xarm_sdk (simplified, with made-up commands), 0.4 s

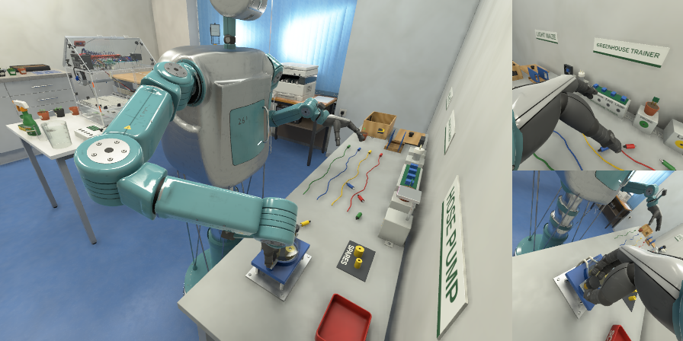R 393 -286 109, 0 -1 -100, -31 95 -1, 33, tips 16 23 124, 24 70 125, 6 71 125. L 396 343 202, 66 -40 -63, -59 -80 -11, 96, tips 15 12 123, 21 -106 124, 4 -106 125. Base. Camera 572 -658 575, -46 74 -49, 83 55 4
right.set_servo_cartesian([392.9, -286.4, 108.9, -179.6, -0.2, -161.7])
right.set_gripper_position(292)
right.move_thumb(15.6, 22.6, 124.4)
right.move_index(24.0, 70.3, 125.4)
right.move_middle(6.4, 71.0, 125.3)
left.set_servo_cartesian([395.8, 342.6, 202.3, -170.0, -50.3, -44.1])
left.set_gripper_position(850)
left.move_thumb(15.1, 11.9, 123.1)
left.move_index(21.2, -105.6, 124.3)
left.move_middle(4.1, -106.1, 125.3)
base.move(0.0, 0.0, 0.0)

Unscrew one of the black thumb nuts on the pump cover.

right.set_servo_cartesian([391.7, -287.4, 109.4, -179.8, 0.4, -208.2])
right.set_gripper_position(296)
right.move_thumb(16.2, 22.4, 124.4)
right.move_index(24.0, 70.3, 125.3)
right.move_middle(6.5, 71.1, 125.3)
left.set_servo_cartesian([395.6, 342.6, 202.3, -170.0, -50.3, -44.1])
